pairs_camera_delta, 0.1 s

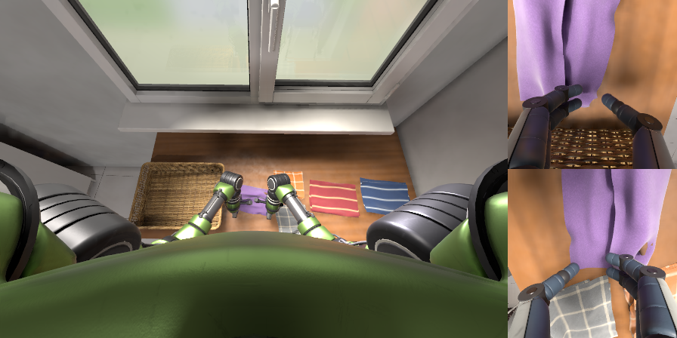R 74 198 972, -9 34 94, 11 -93 35, 38, tips 0 -28 145, 12 27 147, -12 27 146. L -84 192 968, 6 34 94, -10 94 -33, 27, tips 0 22 145, 12 -22 146, -12 -22 146. Base. Head 0 69. Camera 1016, 0 -36 -93

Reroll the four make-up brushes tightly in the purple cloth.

R: position x=-1 y=+5 z=+1 rotation rx=-0.1 ry=+0.0 rz=+1.4 grip=+1 thumb thumb_x=+0 thumb_y=+0 thumb_z=+0 index index_x=+0 index_y=-1 index_z=+0 middle middle_x=+0 middle_y=+0 middle_z=+0 | L: position x=-5 y=-3 z=+5 rotation rx=-0.1 ry=+1.2 rz=+1.1 grip=+2 thumb thumb_x=+0 thumb_y=+2 thumb_z=+1 index index_x=+0 index_y=-1 index_z=+1 middle middle_x=+0 middle_y=-1 middle_z=+1
